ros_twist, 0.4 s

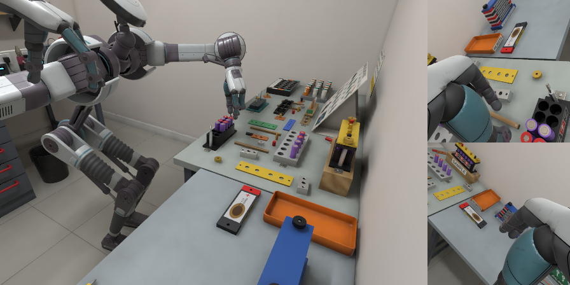R 340 -542 1161, 1 0 -100, 100 1 1, 119, tips 21 -14 152, 30 130 154, 6 130 155. L 637 -71 931, 1 1 -100, -51 86 0, 17, tips 22 -32 153, 23 -84 155, 9 -54 93. Base. Camera 733 -971 1296, -16 86 -49, 98 20 2

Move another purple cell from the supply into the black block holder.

right_twist: {linear: {x: 0.000, y: 0.000, z: 0.000}, angular: {x: 0.00, y: 0.00, z: 0.00}}
right_gripper: {position: 0.119}
right_thumb: {thumb_x: 0.000, thumb_y: 0.000, thumb_z: 0.000}
right_index: {index_x: 0.000, index_y: 0.000, index_z: 0.000}
right_middle: {middle_x: 0.000, middle_y: 0.000, middle_z: 0.000}
left_twist: {linear: {x: 0.231, y: 0.002, z: -0.018}, angular: {x: 0.00, y: 0.01, z: 0.02}}
left_gripper: {position: 0.017}
left_thumb: {thumb_x: 0.000, thumb_y: 0.000, thumb_z: 0.000}
left_index: {index_x: 0.000, index_y: 0.000, index_z: 0.000}
left_middle: {middle_x: 0.000, middle_y: 0.000, middle_z: 0.000}
cmd_vel: {linear: {x: 0.000, y: 0.000}, angular: {z: 0.000}}
